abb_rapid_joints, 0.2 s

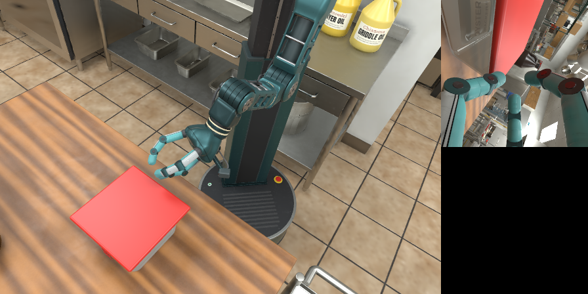R joints 46 13 108 -7 -89 24, 413 -429 149, 37 -87 -32, 1 -34 94, 30, tips 0 -22 152, 21 12 152, -20 12 152. Torso joints 811. Camera 859 -410 752, -63 16 -76, 14 99 10
MoveAbsJ [45.6,12.8,107.7,-6.5,-89.2,23.8], vmax, fine, tool0;
g_MoveTo 29.5;
Set_thumb [0.0,-22.2,152.3];
Set_index [20.6,11.9,152.1];
Set_middle [-20.0,11.6,152.4];
Set_torso [811.1];

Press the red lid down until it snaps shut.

MoveAbsJ [49.4,17.5,107.7,3.1,-97.7,24.5], vmax, fine, tool0;
g_MoveTo 21.5;
Set_thumb [0.0,-17.2,152.3];
Set_index [16.6,9.9,152.1];
Set_middle [-16.0,9.6,152.4];
